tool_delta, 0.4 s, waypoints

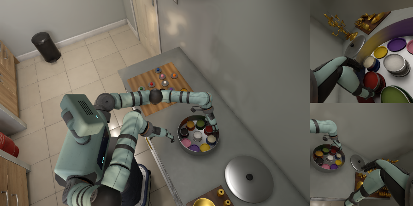R -53 865 392, 0 100 0, 100 0 -8, 81, tips 13 -10 103, 18 89 104, 3 90 105. L 232 1159 594, 0 100 0, -53 0 85, 61, tips 13 -2 105, 18 -76 105, 4 -76 105. Base. Camera 1232, -8 82 56, 100 9 0

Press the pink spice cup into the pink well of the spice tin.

R500500500500500500500 L532563459500501497503t500502500i501498500m500499500 B500500500
